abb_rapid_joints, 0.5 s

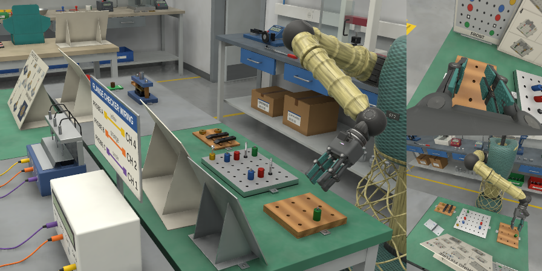R joints 113 0 66 93 61 73 107, 814 244 133, 77 -4 -64, -6 -100 -1, 40. Torso joints 569. Camera 1745 1141 753, -48 -80 -37, -86 51 1
MoveAbsJ [113.2,-0.2,66.2,93.3,60.6,73.1,107.0], vmax, fine, tool0;
g_MoveTo 39.5;
Set_torso [568.9];

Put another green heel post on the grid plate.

MoveAbsJ [110.5,-4.3,65.4,87.5,59.5,71.9,106.5], vmax, fine, tool0;
